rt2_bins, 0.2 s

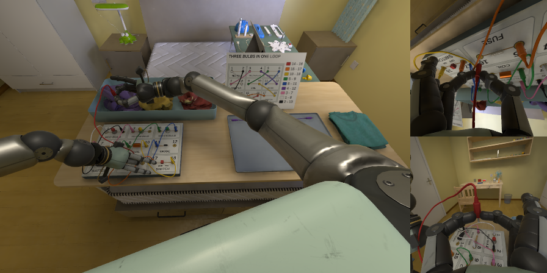R 676 148 291, 7 100 1, 100 -7 -1, 5, tips 0 -13 129, 23 83 143, 0 9 130, -23 82 143. L 511 151 93, 27 -40 -88, 76 65 -6, 4, tips 0 10 144, 23 -80 144, 0 -12 146, -23 -85 142. Base. Head -18 54. Camera 125 -21 685, 55 -19 -81, -32 -95 0

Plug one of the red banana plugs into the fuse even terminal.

0 128 128 128 128 128 128 255 128 128 128 128 128 128 128 128 128 128 128 128 128 128 128 128 128 128 255 128 128 128 128 128 128 128 128 128 128 128 128 128 128 128 128 128
